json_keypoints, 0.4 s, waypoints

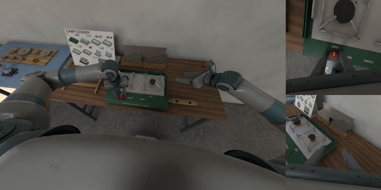R 575 -189 197, 59 49 -64, 64 -77 0, 71. L 437 208 89, 0 0 -100, 37 -93 0, 47. Base. Head 8 60. Camera 121 8 692, 49 7 -87, 14 -99 0
{"right": {"points": [504.2, -247.6, 274.5, 546.0, -154.1, 197.3, 604.1, -223.9, 197.5]}, "left": {"points": [437.3, 208.2, 208.7, 449.2, 176.6, 88.7, 424.6, 239.0, 88.6]}, "base": [0.0, 0.0, 0.000], "head": [0.136, 1.047]}

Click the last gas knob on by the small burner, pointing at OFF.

{"right": {"points": [503.8, -247.2, 274.1, 545.6, -153.7, 196.8, 603.7, -223.6, 197.1]}, "left": {"points": [437.2, 208.3, 221.3, 449.6, 174.5, 101.4, 423.3, 241.5, 101.3]}, "base": [-0.1, 0.0, 0.000]}
